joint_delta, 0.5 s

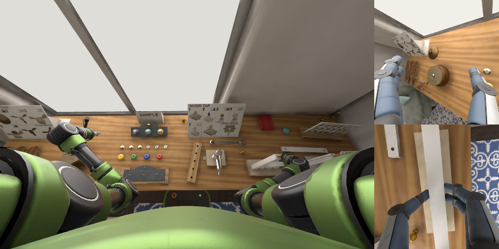R joints 65 1 85 35 -58 97, 343 -631 136, -3 -30 -95, -100 0 3, 22, tips 0 -19 144, 12 20 146, -12 20 146. L joints 48 3 115 18 -100 33, 482 590 356, 46 63 -63, 7 -73 -68, 126, tips 0 75 145, 12 -74 147, -12 -74 147. Torso joints 832. Base. Head 0 60. Camera 154 0 1041, 47 0 -88, 0 -100 0

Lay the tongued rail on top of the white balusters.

R500500499501501499515t500491500i500509500m500509500 B500500500
